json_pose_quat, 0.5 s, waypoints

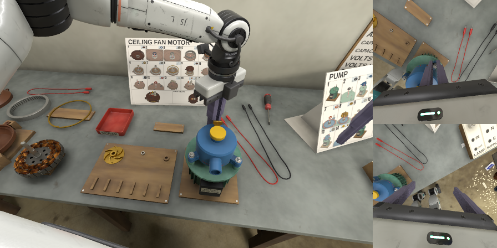R 380 -280 308, 0 0 -100, -50 -86 0, 128. L 504 31 183, 0 -1 -100, 79 -61 1, 12. Base. Head 15 48. Camera 146 21 561, 65 17 -74, 26 -97 0
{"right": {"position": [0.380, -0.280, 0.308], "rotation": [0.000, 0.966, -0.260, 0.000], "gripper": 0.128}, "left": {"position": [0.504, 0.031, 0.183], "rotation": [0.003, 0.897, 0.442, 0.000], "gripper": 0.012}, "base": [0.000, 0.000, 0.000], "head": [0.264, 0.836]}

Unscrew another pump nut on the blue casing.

{"right": {"position": [0.379, -0.280, 0.308]}, "left": {"position": [0.503, 0.032, 0.183], "rotation": [0.003, 0.827, 0.563, 0.000], "gripper": 0.000}, "head": [0.266, 0.835]}
